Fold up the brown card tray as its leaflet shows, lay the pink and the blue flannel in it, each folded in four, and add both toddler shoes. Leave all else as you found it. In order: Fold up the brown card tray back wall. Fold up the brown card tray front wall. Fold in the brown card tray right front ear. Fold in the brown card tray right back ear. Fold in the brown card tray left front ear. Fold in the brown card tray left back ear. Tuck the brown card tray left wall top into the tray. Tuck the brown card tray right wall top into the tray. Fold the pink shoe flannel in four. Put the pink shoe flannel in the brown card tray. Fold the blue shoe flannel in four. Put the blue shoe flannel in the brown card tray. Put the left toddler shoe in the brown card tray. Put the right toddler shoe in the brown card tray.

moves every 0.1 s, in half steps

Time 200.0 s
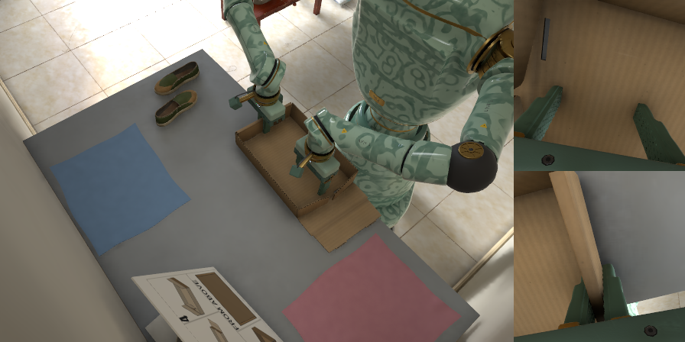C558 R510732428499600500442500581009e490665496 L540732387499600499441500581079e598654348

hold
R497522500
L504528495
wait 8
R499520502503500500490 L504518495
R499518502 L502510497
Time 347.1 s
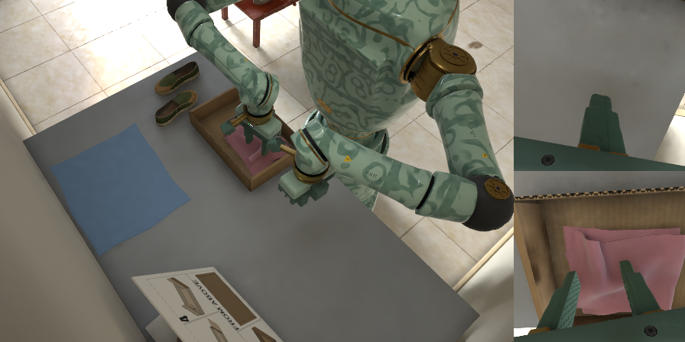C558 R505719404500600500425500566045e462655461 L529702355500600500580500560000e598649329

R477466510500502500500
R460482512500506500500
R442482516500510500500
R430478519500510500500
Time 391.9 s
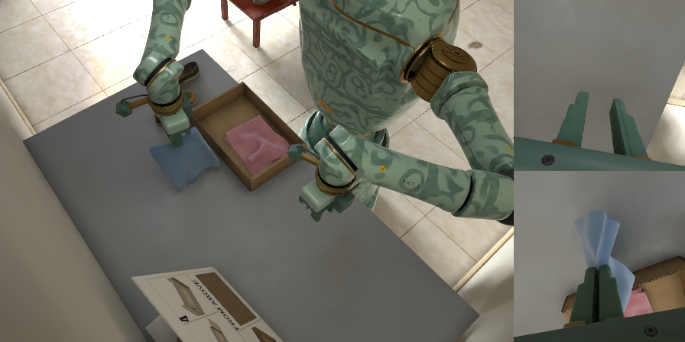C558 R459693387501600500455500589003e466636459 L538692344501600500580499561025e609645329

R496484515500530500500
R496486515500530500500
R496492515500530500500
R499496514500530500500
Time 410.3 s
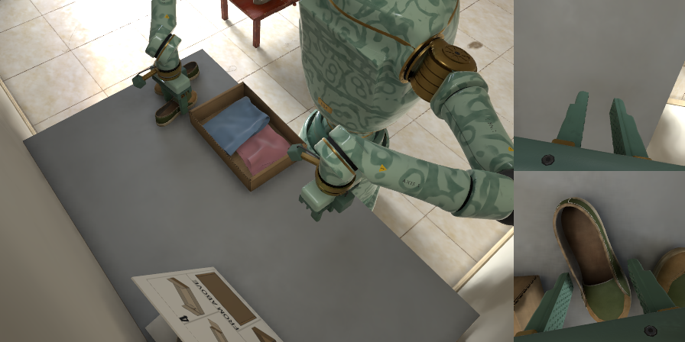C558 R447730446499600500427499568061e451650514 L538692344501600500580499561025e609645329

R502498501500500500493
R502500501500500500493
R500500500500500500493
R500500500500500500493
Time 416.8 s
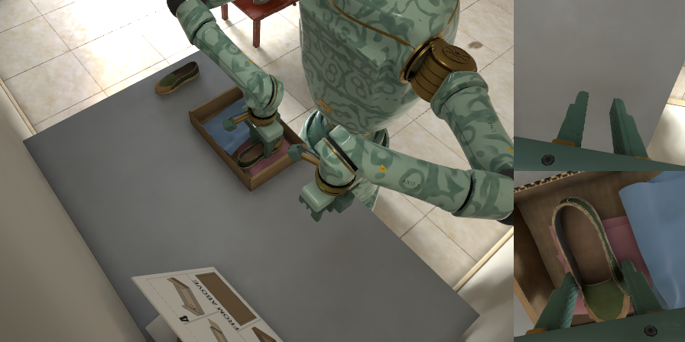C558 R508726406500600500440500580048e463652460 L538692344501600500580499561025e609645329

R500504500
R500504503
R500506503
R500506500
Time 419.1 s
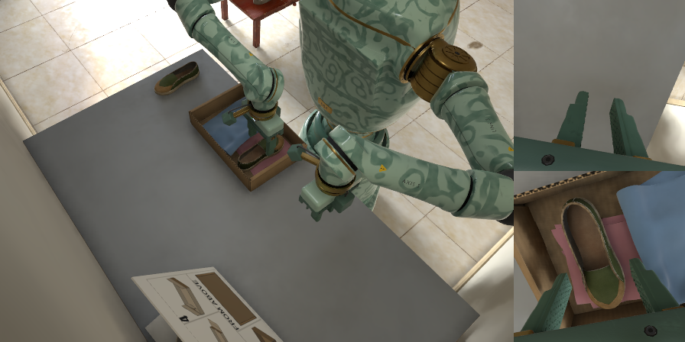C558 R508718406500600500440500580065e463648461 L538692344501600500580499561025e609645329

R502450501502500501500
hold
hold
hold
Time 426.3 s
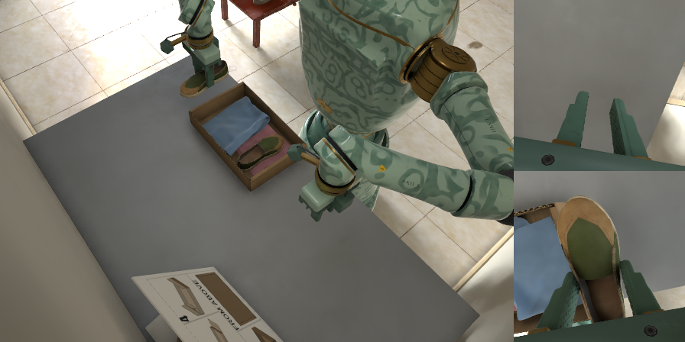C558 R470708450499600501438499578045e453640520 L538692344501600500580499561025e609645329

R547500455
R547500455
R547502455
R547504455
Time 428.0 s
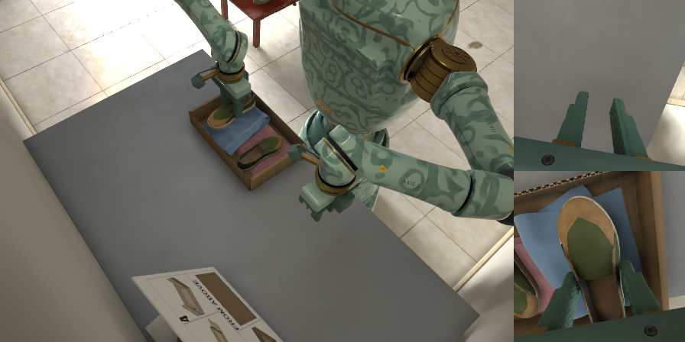C558 R488718432500600500438500578045e451645492 L538692344501600500580499561025e609646329

R499524502
R499520502
R500514500498498499500
R502508501
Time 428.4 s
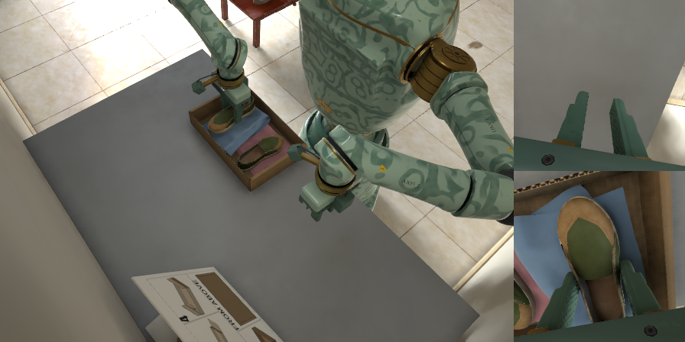C558 R488722432500600500437500578045e451648491 L538692344501600500580499561025e609645329

R502502501500500500500
hold
hold
hold
hold
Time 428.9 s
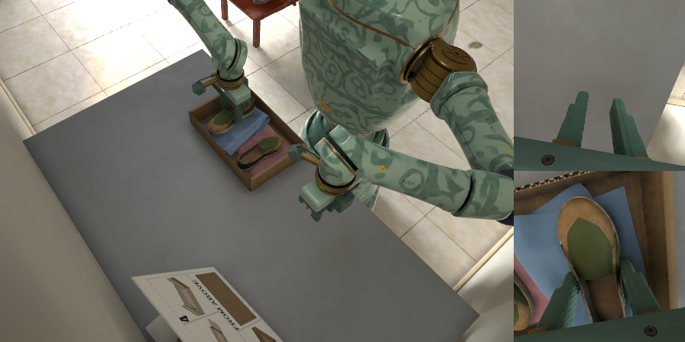C558 R488723432500600500437500578045e451648491 L538692344501600500580499561025e609645329

R502502501
R502504501
R500504500
R500504500
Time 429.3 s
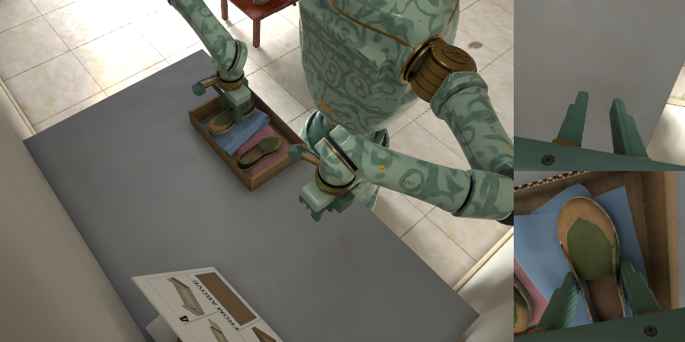C558 R488724432500600500437500578045e451649491 L538692344501600500580499561025e609645329

R500506500
R500506503
R500504503
R500504500
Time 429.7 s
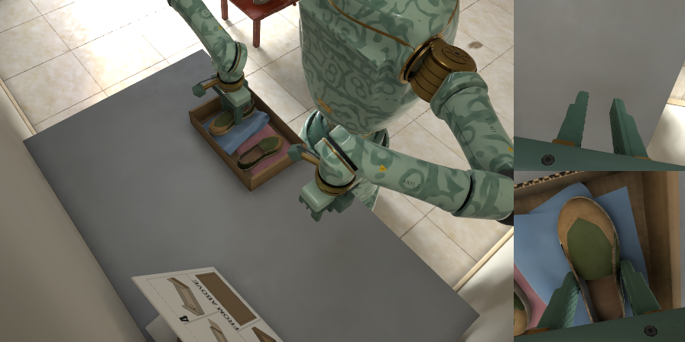C558 R488725432500600500437500578045e451650491 L538692344501600500580499561025e609645329

R500506500
R502506501
R502506501
R502506501
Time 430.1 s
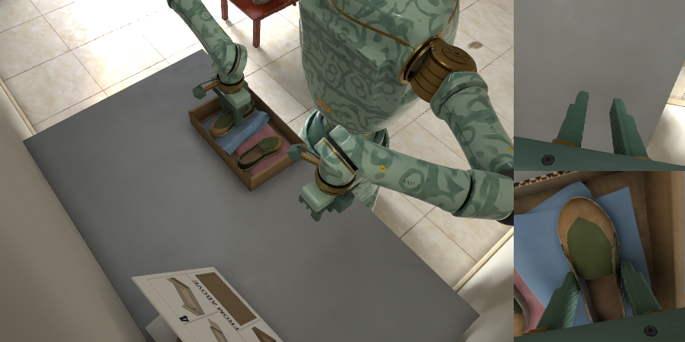C558 R488727432500600500437500578045e451650491 L538692344501600500580499561025e609645329

R500506500
R500504500
R502506501
R502498501
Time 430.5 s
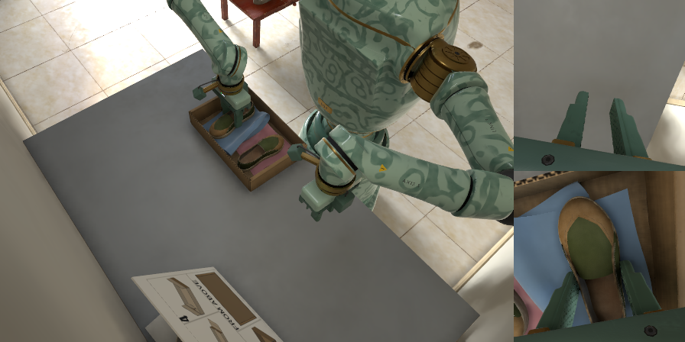C558 R488728432500600500437500578045e451651491 L538692344501600500580499561025e609645329

hold
hold
hold
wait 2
R500500500500500500519
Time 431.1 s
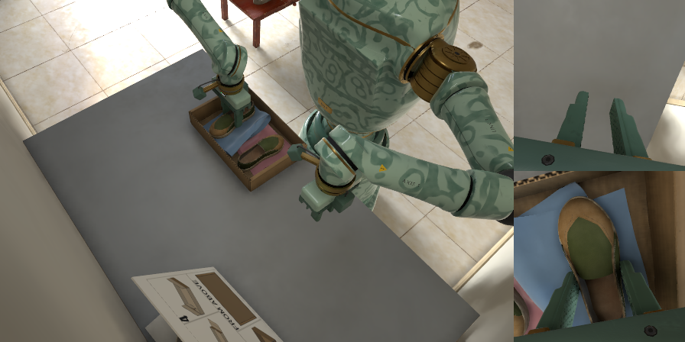C558 R488727432500600500437500578045e451651491 L538692344501600500580499561025e609645329

hold
hold
R502498501
hold
R500494500
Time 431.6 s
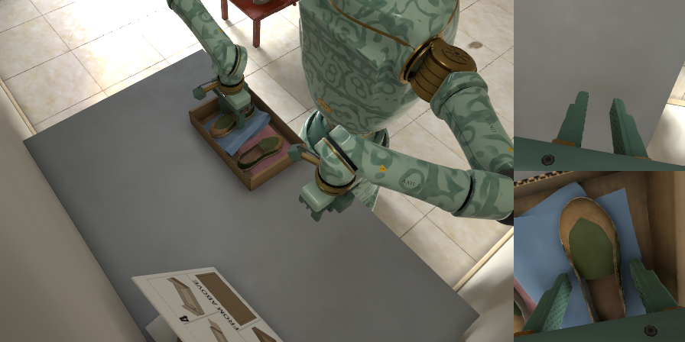C558 R488727432500600500437500578064e451651491 L538692344501600500580499561025e609645329

R500488500
R502474501
R502458501
R502438501
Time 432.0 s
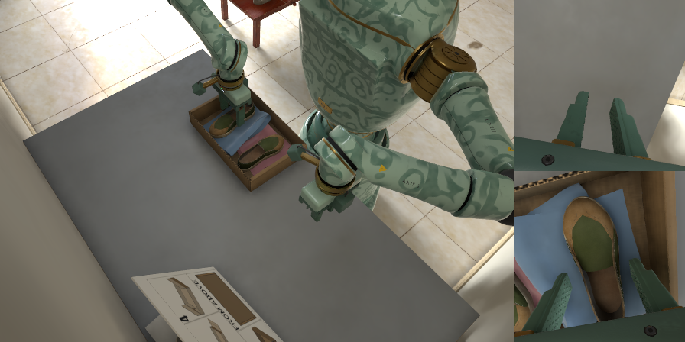C558 R488722432500600500437500578064e451648491 L538692344501600500580499561025e609646329

R502436501
R502460501
hold
hold
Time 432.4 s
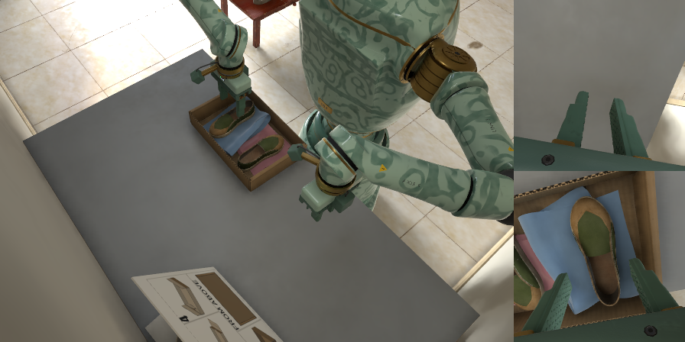C558 R488713432500600500437500578064e452643493 L538692344501600500580499561025e609645329

hold
hold
R499482504500500500526 L502496501500500500540
R496460505 L502494504500500500540
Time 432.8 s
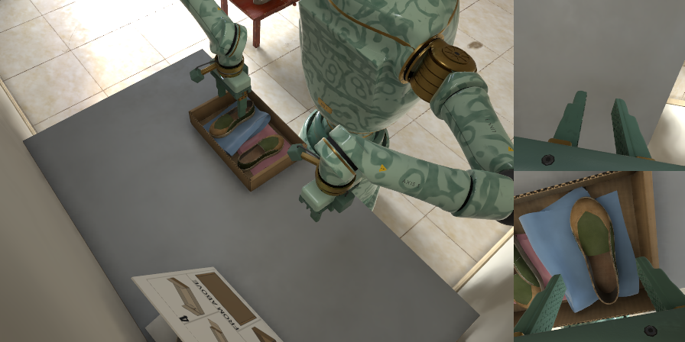C558 R488711432500600500437500578090e452642493 L538691344501600500580499561045e609645329

R495438509 L504492505500500500540
R492426514 L505490506500500500530
R481432525500506500500 L504490508
R467446540500512500500 L504490508499500502500
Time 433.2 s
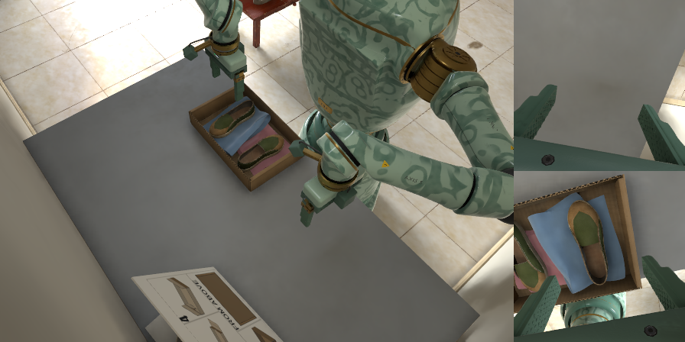C558 R484697436500600499440501580090e453634500 L539690345501600500580499561091e609645329

R455458551501516498500 L504490508
R451464558501518498500 L504488508
R449468559502520501500 L504488508
R448468561502520501500 L504490508
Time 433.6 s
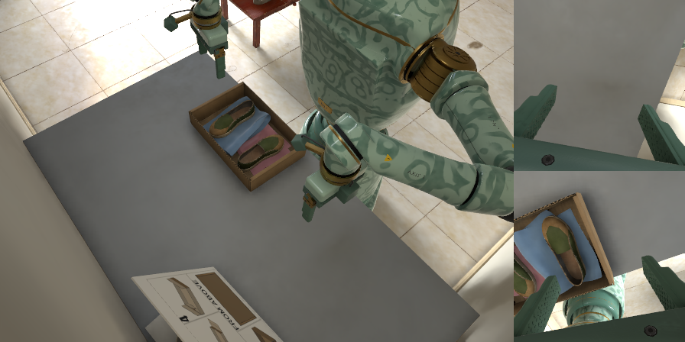C558 R474689448500600500451501587090e454633516 L540687347500600500579500561091e610644330

R448468561502520501500 L504490508
R446468560502520501500 L505490506
R445468561502520501500 L505490506
R448468558502520501500 L505490506
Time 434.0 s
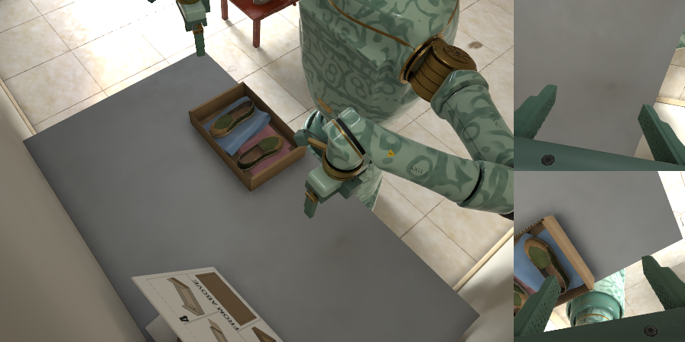C558 R463683461500600499464501593090e459633532 L540685348500600500580500561091e610642330

R458474548502516501500 L502490507
R470482535502512501500 L502494504
R484490518 L502498501
hold
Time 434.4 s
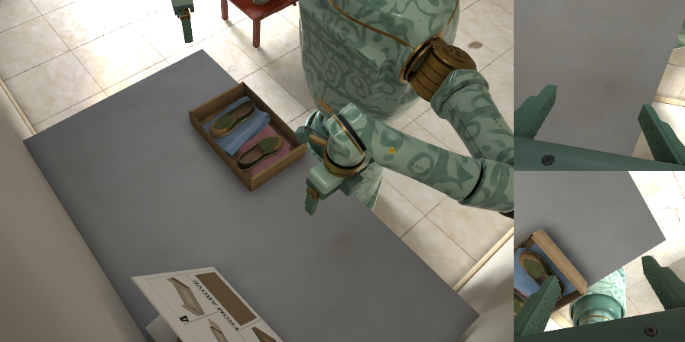C558 R457679467500600500471500596090e462635539 L541684349500600500580500561091e610642330

R499500502
hold
hold
hold
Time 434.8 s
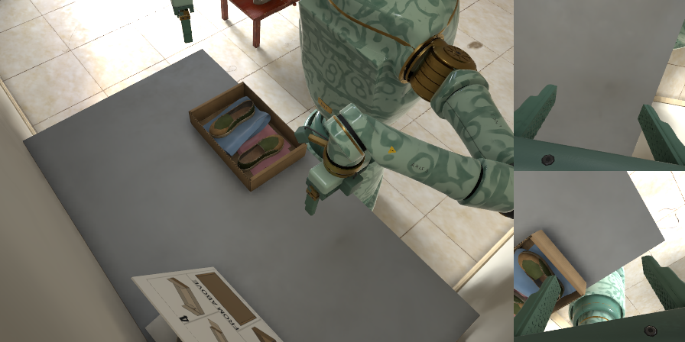C558 R457679467500600500471500596090e462635539 L541684349500600500580500561091e610642330

hold
hold
hold
hold
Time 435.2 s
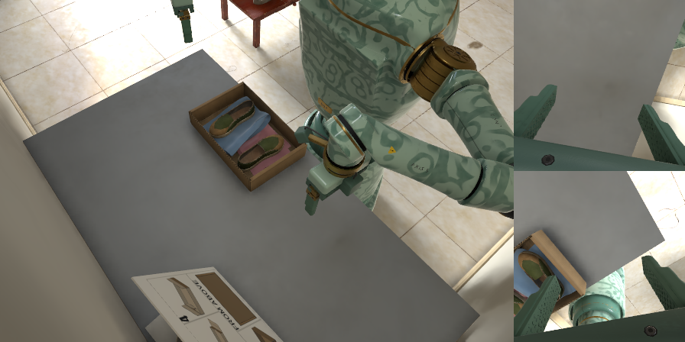C558 R457679467500600500471500596090e462635539 L541684349500600500580500561091e610642330

done
